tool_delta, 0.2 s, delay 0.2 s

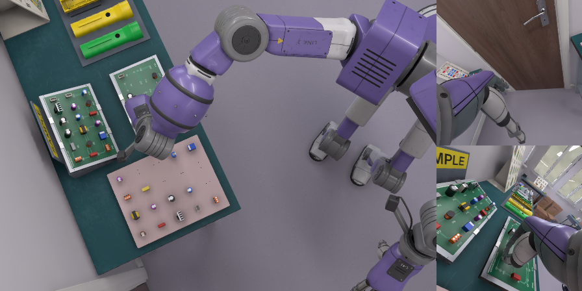R -176 1220 324, -2 100 4, -40 -4 92, 6, tips 15 31 124, 15 61 125, 7 44 64, -10 42 58. L 327 1027 -41, 1 100 0, 53 0 85, 96, tips 15 12 123, 21 -106 124, 4 -106 125, -13 -107 122. Base. Camera 2048, 2 98 21, 100 -2 0

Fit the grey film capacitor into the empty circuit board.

R500500502500500500494t501507498i501494498m500500500r500500500 L500500500
